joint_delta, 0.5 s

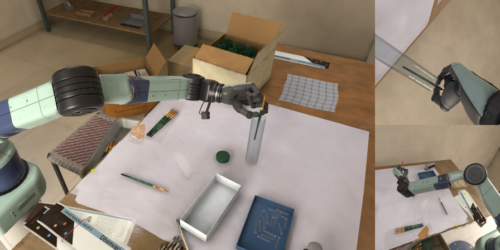R joints -108 -65 -131 67 -149 67 25, 423 -701 208, -57 -82 1, 82 -57 0, 0, tips 18 34 106, 20 54 108, 6 45 62, -10 42 56, -22 42 51. Camera -300 -812 781, 68 33 -66, 43 -90 -1

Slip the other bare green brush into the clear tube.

R500500500500500500500509t500495500i499510500m500499510r500500506l500498505
